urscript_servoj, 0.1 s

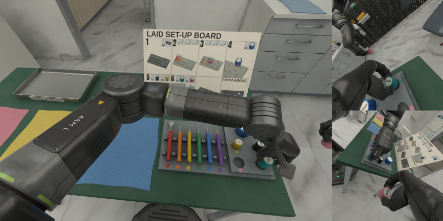R joints 41 93 -43 92 128 -75 -76, 356 -471 104, 0 0 -100, 34 94 0, 25, tips 15 26 124, 24 66 125, 7 66 125, -10 42 56, -22 42 51. L joints 81 -13 -90 87 68 -56 19, 293 -282 61, 0 0 -100, -9 100 0, 24, tips 14 -26 124, 25 -66 126, 6 -65 125, -10 -43 56, -22 -42 51. Torso joints 282. Base. Head 6 49. Camera 92 3 516, 62 7 -78, 10 -100 -1
servoj([0.7230, 1.6261, -0.7501, 1.6107, 2.2334, -1.3012, -1.3296]) # right
rq_move(189) # right
set_thumb([0.015, 0.026, 0.124]) # right
set_index([0.024, 0.066, 0.125]) # right
set_middle([0.007, 0.066, 0.125]) # right
set_ring([-0.010, 0.042, 0.056]) # right
set_little([-0.022, 0.042, 0.051]) # right
servoj([1.4183, -0.2293, -1.5681, 1.5222, 1.1813, -0.9826, 0.3247]) # left
rq_move(190) # left
set_thumb([0.014, -0.026, 0.124]) # left
set_index([0.025, -0.066, 0.126]) # left
set_middle([0.006, -0.065, 0.125]) # left
set_ring([-0.010, -0.043, 0.056]) # left
set_little([-0.022, -0.042, 0.051]) # left
set_torso([0.282])
set_base([0.000, 0.000, 0.0000])
set_head([0.0983, 0.8502])

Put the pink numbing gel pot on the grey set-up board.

rq_move(228) # right
set_thumb([0.016, 0.040, 0.121]) # right
set_index([0.023, 0.059, 0.123]) # right
set_middle([0.006, 0.058, 0.122]) # right
servoj([1.4103, -0.2219, -1.5716, 1.5288, 1.1710, -0.9730, 0.3264]) # left
rq_move(230) # left
set_thumb([0.016, -0.041, 0.120]) # left
set_index([0.023, -0.056, 0.123]) # left
set_middle([0.006, -0.061, 0.124]) # left
set_little([-0.021, -0.042, 0.051]) # left
set_head([0.1006, 0.8489])
